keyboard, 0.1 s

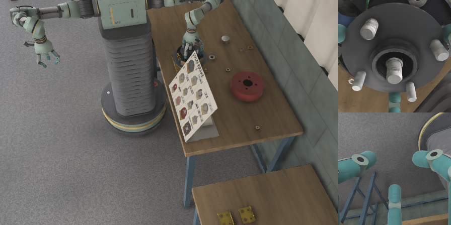R -646 1246 1293, 0 100 0, 59 0 81, 50, tips 0 -33 147, 29 16 147, -29 17 147. L 130 1396 1556, 0 100 0, -46 0 -89, 117, tips 0 67 147, 57 -33 147, -57 -33 146. Base. Camera 1518, 0 80 61, 100 0 0

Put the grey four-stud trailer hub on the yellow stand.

L> r11 z4 thumb 0 1 0 index 1 -1 0 middle -1 -1 0
